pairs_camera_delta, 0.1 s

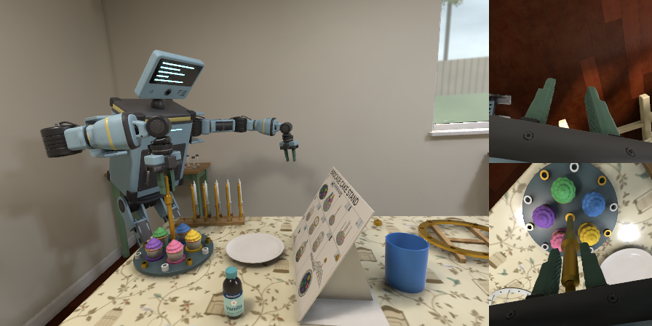R -257 87 862, 6 98 20, 57 -20 80, 25. L 303 -23 1690, 18 96 21, 77 -1 -63, 40. Base. Camera 470, -6 -98 -19

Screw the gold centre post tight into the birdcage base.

R: position x=+1 y=+0 z=-1 rotation rx=-1.7 ry=-26.5 rz=-5.1 | L: position x=+0 y=+0 z=+0 | base forward=+0 left=+0 turn_left=+0.0
